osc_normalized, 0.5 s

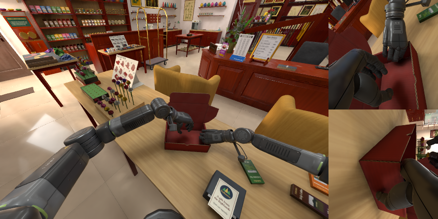R 507 -238 829, 63 5 -78, -12 99 -4, 3, tips 15 38 124, 20 58 125, 4 56 124, -12 54 121, -27 55 109. L 484 -98 929, 4 -13 -99, -33 94 -13, 31, tips 15 -24 124, 21 -70 125, 4 -70 125, -13 -70 122, -28 -72 109. Base. Head 2 38. Camera 97 1 1399, 77 2 -64, 3 -100 0

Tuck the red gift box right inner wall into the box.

[0.000, 0.000, 0.000, 0.000, 0.000, 0.000, 1.00, -0.020, -0.169, 0.078, 0.000, 0.106, 0.042, -0.004, 0.052, 0.023, -0.002, 0.013, 0.004, 0.000, 0.000, 0.000, 0.125, -0.023, -0.254, 0.100, 0.010, -0.242, 0.35, 0.000, 0.000, 0.000, 0.000, 0.000, 0.000, 0.000, 0.000, 0.000, 0.000, 0.000, 0.000, 0.000, 0.000, 0.000, 0.000, 0.000, 0.000, 0.000, 0.000]
